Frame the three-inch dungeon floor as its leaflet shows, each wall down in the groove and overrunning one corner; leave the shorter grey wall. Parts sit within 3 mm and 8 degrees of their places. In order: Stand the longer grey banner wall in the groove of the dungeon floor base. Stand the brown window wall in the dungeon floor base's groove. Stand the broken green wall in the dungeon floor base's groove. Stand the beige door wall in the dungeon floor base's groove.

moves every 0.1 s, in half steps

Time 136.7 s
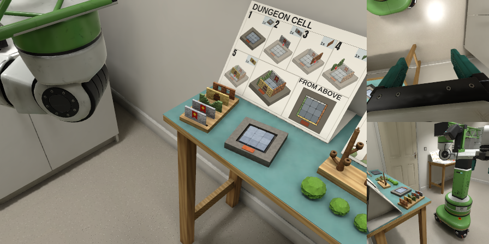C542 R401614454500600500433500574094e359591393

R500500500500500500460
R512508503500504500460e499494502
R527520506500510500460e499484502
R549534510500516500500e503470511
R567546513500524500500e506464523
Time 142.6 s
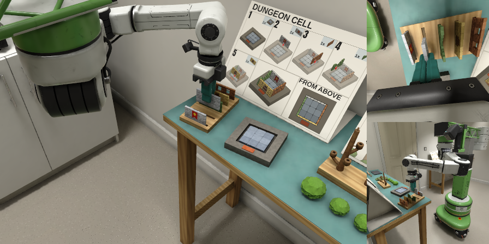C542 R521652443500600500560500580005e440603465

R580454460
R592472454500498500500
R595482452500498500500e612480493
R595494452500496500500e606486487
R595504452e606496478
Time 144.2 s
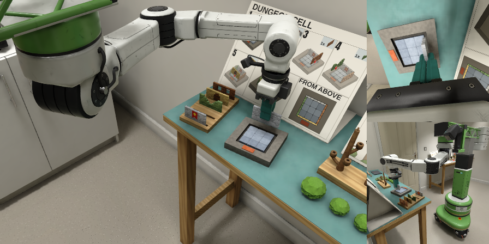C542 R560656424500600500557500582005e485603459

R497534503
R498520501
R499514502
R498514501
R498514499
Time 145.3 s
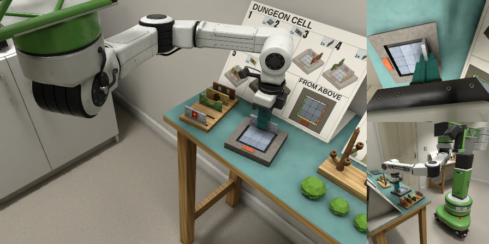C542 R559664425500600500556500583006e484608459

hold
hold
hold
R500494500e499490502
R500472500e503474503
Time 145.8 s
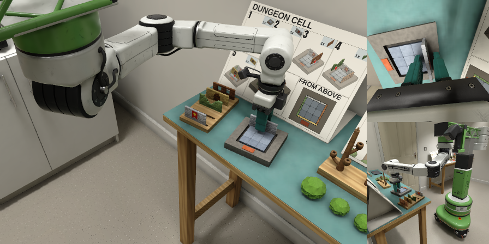C542 R559664425500600500556500583026e484607459

R497446503e501470504
R489432518e489464509
R479436538
R465454563500502500500
R456474581
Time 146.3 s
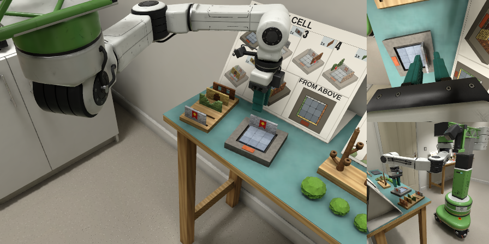C542 R555650433500600500557500582026e478599462

R451486592499504502500
R450492594e431492516
R450500594500502500500e434492512
R449506590e437496509
R454510582502502501500e445512505
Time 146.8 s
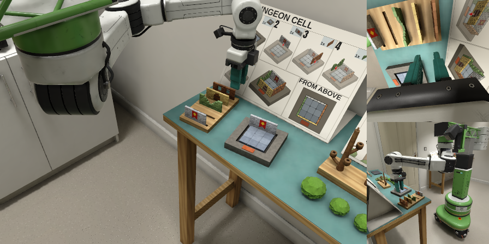C542 R542648457500600500559500581026e460598466

R461512572e456516502
R473520552500502500500
R482520534
R491512516
hold
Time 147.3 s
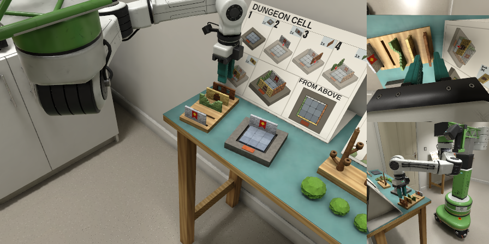C542 R535652469500600500560500580026e453601466

hold
R500530500
R500558500
R498560499
R498542499
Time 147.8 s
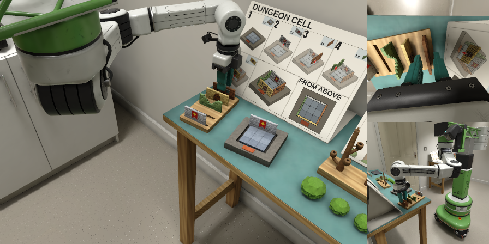C542 R535661470500600500560500580026e453607465

R500522500
hold
R500498500
hold
hold
hold
R500500500500500500474
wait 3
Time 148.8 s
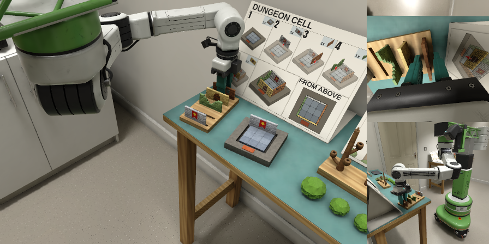C542 R535664470500600500560500580022e452608465

hold
hold
hold
hold
R500488500
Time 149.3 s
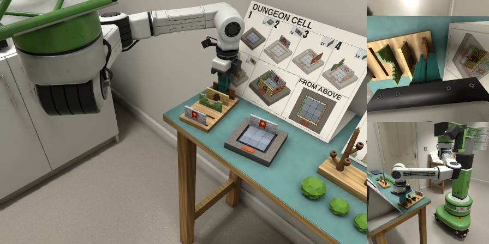C542 R535664470500600500560500580005e452608465

R500470500
R505448491500506500500e505468505
R512434474500518500500e513458506
R523432448500538500500
R537446423500556500500
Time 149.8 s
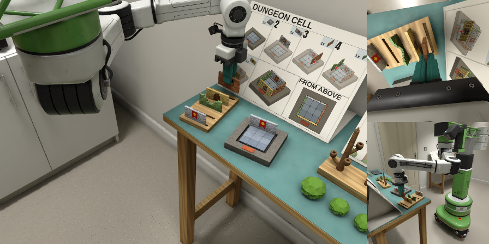C542 R539650462500600500574500567005e455601466

R545464407499568502500
R549474400500574500500e569482493
R550482398500576500500e572484489
R548490397500576500500e573488485
R550494398500576500500e574494482
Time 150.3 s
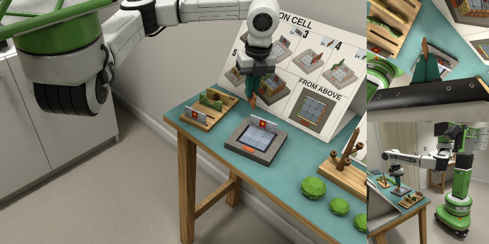C542 R551645436500600500600500505005e472596464

R550498398498576499500e575496478
R546504403498572499500
R542508410500566500500
R535514427500554500500
R526520447500538500500
